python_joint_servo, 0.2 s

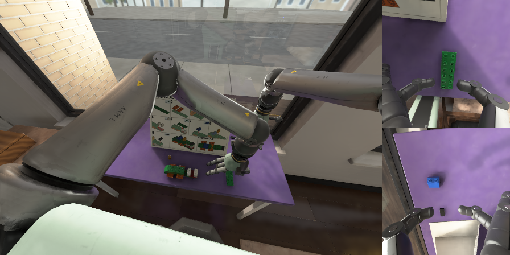R joints 107 22 -124 74 -68 23 -42, 636 -203 87, 0 0 -100, -100 -6 0, 43, tips 0 -31 129, 23 103 129, 0 29 130, -23 103 129. L joints 105 -10 -115 96 -61 12 -70, 410 -106 36, 0 0 -100, 8 -100 0, 38, tips 0 28 128, 23 -102 129, 0 -27 131, -23 -102 129. Torso joints 594. Base. Camera 133 16 610, 66 15 -74, 21 -98 0
right.servo_j([1.870, 0.389, -2.163, 1.289, -1.181, 0.393, -0.736])
right.gripper.move(0.043)
right.move_thumb(0.000, -0.031, 0.129)
right.move_index(0.023, 0.103, 0.129)
right.move_middle(0.000, 0.029, 0.130)
right.move_ring(-0.023, 0.103, 0.129)
left.servo_j([1.833, -0.166, -2.011, 1.679, -1.067, 0.205, -1.223])
left.gripper.move(0.038)
left.move_thumb(0.000, 0.028, 0.128)
left.move_index(0.023, -0.102, 0.129)
left.move_middle(0.000, -0.027, 0.131)
left.move_ring(-0.023, -0.102, 0.129)
torso.move(0.594)
base.move(0.000, 0.000, 0.000)

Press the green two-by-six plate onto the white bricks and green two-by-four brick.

right.move_thumb(0.000, -0.032, 0.129)
right.move_index(0.023, 0.102, 0.129)
right.move_middle(0.000, 0.030, 0.131)
left.servo_j([1.790, -0.186, -2.042, 1.645, -1.048, 0.179, -1.230])
left.move_thumb(0.000, 0.029, 0.129)
left.move_index(0.023, -0.102, 0.130)
left.move_middle(0.000, -0.027, 0.130)
